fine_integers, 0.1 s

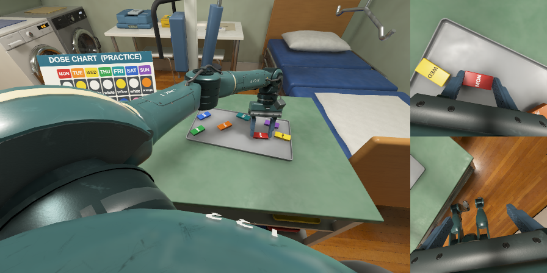R 375 -180 345, 0 0 -100, 0 -100 0, 110. L 565 226 25, -32 -27 -91, -66 75 0, 58. Base. Head 45 47. Camera 86 56 498, 48 48 -73, 71 -71 0
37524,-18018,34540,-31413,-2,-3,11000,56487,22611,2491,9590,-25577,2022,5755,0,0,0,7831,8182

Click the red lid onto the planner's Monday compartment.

37500,-18003,34528,-31414,-4,-3,11000,56487,22612,2592,9586,-25583,2028,1781,4,-5,0,7829,8181
